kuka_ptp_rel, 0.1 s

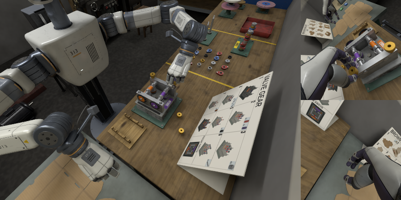R joints 105 65 -98 112 71 -67 49, 563 -285 136, 0 0 -100, 100 5 0, 24, tips 15 27 124, 23 66 126, 7 67 125, -9 40 66, -21 39 59. L joints 98 45 -87 88 122 -73 -47, 550 143 165, 0 0 -100, -2 100 0, 18, tips 15 -30 124, 24 -63 125, 6 -63 126, -10 -42 56, -22 -42 51. Torso joints 625. Camera 766 -271 657, -40 44 -80, 80 60 -6

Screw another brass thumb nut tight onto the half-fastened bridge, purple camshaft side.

R: PTP_REL {A1 0.03, A2 0.07, A3 0.01, A4 0.08, A5 0.00, A6 -0.02, A7 0.01}
R: GRIP(24.4)
L: PTP_REL {A1 -0.47, A2 -1.46, A3 0.78, A4 -1.91, A5 0.68, A6 -3.32, A7 -5.00}
L: GRIP(16.9)
L: SET_thumb({thumb_x 1.0, thumb_y 4.2, thumb_z 1.1})
L: SET_index({index_x 0.0, index_y -2.9, index_z 1.0})
L: SET_middle({middle_x 0.0, middle_y -3.9, middle_z 1.0})
L: SET_ring({ring_x 0.0, ring_y 1.8, ring_z 0.0})
